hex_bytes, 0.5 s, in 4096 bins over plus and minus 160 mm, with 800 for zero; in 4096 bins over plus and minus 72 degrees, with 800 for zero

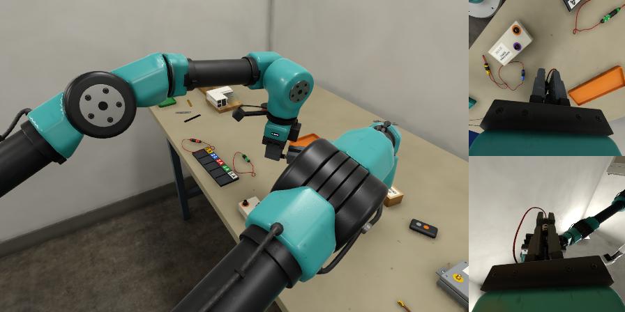R 125 445 606, -94 -1 35, -34 26 -90, 9. L 82 448 624, -13 99 6, 34 -1 94, 11. Camera 600, -2 59 81, 100 4 0

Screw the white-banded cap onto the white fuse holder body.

83A7937FB819807E27FFE7FF800800800800800FFF
